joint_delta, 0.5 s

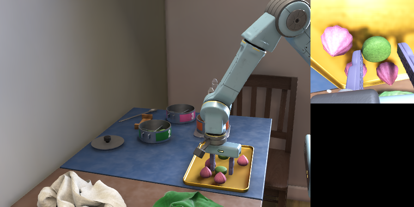R joints -42 40 -16 114 18 33 95, 464 238 22, 0 3 -100, -99 13 0, 47. Torso joints 464. Camera 290 1201 566, 34 -89 -32, -94 -34 -4

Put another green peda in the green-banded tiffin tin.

R500500500500500500500490
